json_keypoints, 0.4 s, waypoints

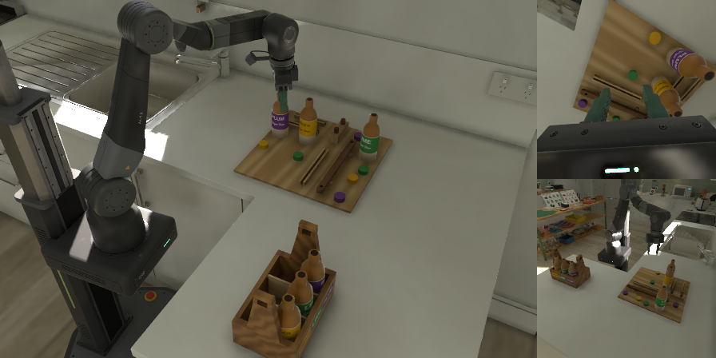R 380 449 1136, 4 1 -100, -45 90 -1, 48. Camera 827 -724 1924, -29 70 -65, 92 39 0
{"arm": {"points": [375.6, 447.5, 1255.7, 395.0, 418.3, 1136.0, 364.7, 479.1, 1135.6]}}

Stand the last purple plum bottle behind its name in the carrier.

{"arm": {"points": [315.5, 592.9, 1226.1, 330.5, 562.4, 1106.1, 300.3, 623.2, 1106.1]}}
